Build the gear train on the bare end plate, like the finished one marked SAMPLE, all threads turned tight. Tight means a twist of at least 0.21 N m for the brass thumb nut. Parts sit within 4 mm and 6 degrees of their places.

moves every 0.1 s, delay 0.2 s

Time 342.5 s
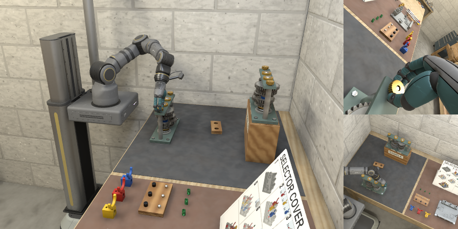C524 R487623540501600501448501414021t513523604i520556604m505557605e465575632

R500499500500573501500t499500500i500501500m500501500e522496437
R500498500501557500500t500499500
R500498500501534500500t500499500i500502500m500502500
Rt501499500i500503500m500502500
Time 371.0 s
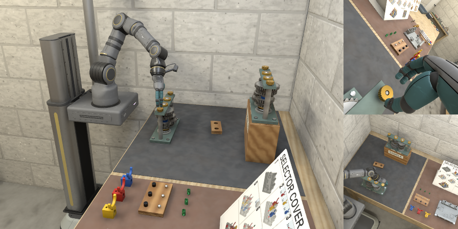C524 R487618539500600500501500400039t512514605i520565605m505565605e438544623

hold
R500503499
hold
hold
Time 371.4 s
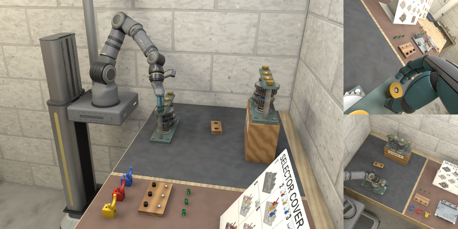C524 R487623539500600500507500400039t512514605i520565605m505565605e439544622

R499500500t500504500i500498500m500497500
R498500501i500499500m500498499
Rt501513498i500495500m500494499
Rt500504500m500496500
Rt500504500i500496500m500496500
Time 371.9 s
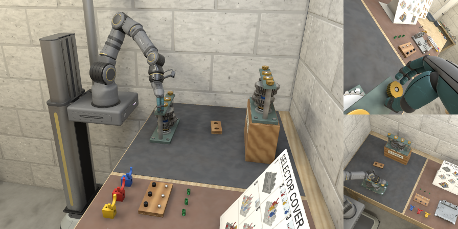C524 R486623539500600500507500400034t512517605i520564605m505563605e438544622

Rt500497500i500496500m500496500
Ri500496500m500496500
Rt500498500i500496500m500496500
Ri500496500m500496500
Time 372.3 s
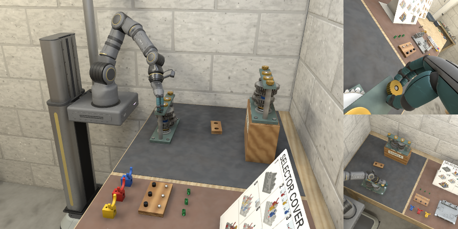C524 R486623539500600500507500400027t513519604i520558605m505558605e438544622

Ri500501500m500496500
Rt501507499i500497499m500498499
Rt502518496i499492498m500493497
Rt502526492i499488496m499489495
Rt502519494i499491497m500491496
Rt502519494i499489497m500490496
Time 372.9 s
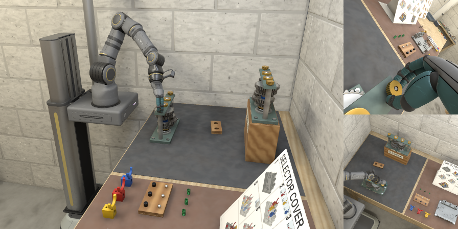C524 R486623539500600500507500400021t513522604i520555605m505554605e438544622

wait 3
R501500500500501499500
R501500500500506499500
R501500500500512500500
R501500500500516500500t502522493i498488497m499489496
R501500500500517500500t503523492i497487496m499488495
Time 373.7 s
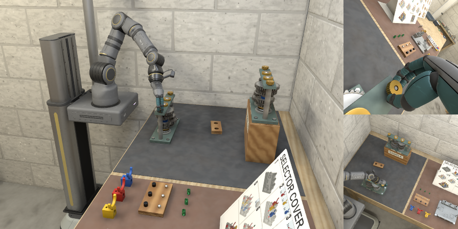C524 R486623539501600500503500400021t512521604i521555605m506554605e440545623

R501500500500516500500t505525491m499487495
R501500500500515500500t506527490i497486495m499485494
R501500500500515500500t507527490
R501500500500515500500
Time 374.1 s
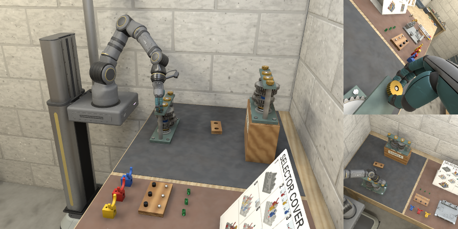C524 R486623539501600500485500401020t510522604i520555605m506555605e445549626

R501500499501514500500
R501500499501513500500
R501500499501509500500t508527489m499485493
R501500500500505500500
